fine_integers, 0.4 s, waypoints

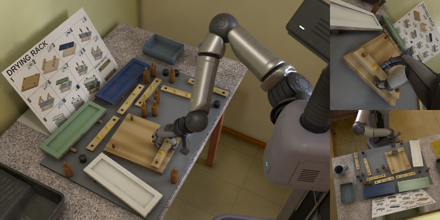R 421 -136 46, 0 0 -100, 95 -30 0, 36, tips 13 15 104, 20 63 105, 5 64 105, -8 34 55. Base. Camera 345 574 1055, 7 -65 -75, -99 -12 1
42082,-13570,4582,25303,18582,71,3627,1276,1457,10420,1951,6322,10534,504,6366,10526,-844,3393,5541,0,0,0

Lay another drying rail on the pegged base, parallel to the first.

44171,-14026,8051,25394,18478,88,3646,1289,1387,10422,1948,6365,10528,500,6373,10522,-846,3383,5481,3,4,1
